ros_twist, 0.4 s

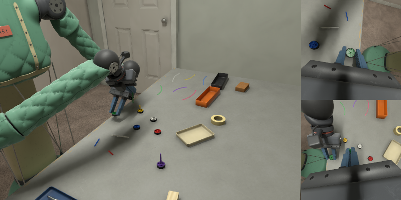R 656 173 948, -7 62 -78, 94 30 16, 4. L 558 151 825, 6 -68 -73, -100 -7 -1, 29. Camera 1267 -483 1376, -55 69 -47, 80 60 -6

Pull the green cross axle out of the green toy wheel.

right_twist: {linear: {x: 0.219, y: 0.083, z: -0.032}, angular: {x: -0.60, y: -0.24, z: 0.16}}
right_gripper: {position: 0.000}
left_twist: {linear: {x: -0.005, y: -0.001, z: -0.061}, angular: {x: 0.04, y: 0.02, z: -0.02}}
left_gripper: {position: 0.048}
